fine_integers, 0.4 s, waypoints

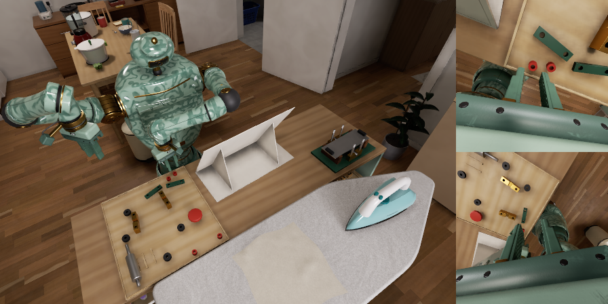R 421 -326 328, 0 0 -100, -75 -66 0, 31. L 362 -99 66, 2 2 -100, 19 -98 -1, 26. Base. Camera 1139 -199 889, -63 30 -72, 49 87 -6
42097,-32609,32780,-28578,13009,53,3078,36152,-9875,6612,-31130,-2930,-397,2635,0,0,0

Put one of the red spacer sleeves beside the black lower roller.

42106,-32604,32783,-28578,13009,52,3078,36234,-9939,1997,-31127,-2923,-483,2635,2,-2,1
